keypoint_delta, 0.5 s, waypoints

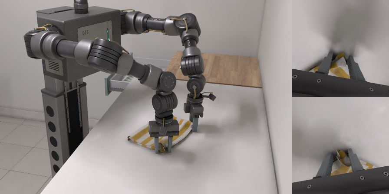R 75 744 1155, 0 100 0, -99 0 -14, 39. L 217 744 1343, 0 100 0, 14 0 -99, 39. Base. Camera 1596, 0 41 91, 100 -1 0

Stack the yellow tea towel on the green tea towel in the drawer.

R500501500488500498513500502 L500501500498500511502500488 B500500500
